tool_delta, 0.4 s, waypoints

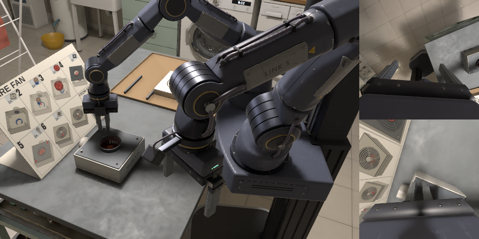R -240 730 891, 0 100 1, 99 0 11, 16. L 34 484 409, 0 100 0, -64 0 77, 110. Base. Camera 805, 2 61 79, 100 -4 0

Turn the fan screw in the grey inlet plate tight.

R500500500500500400500 L500500500500500500500 B500500500
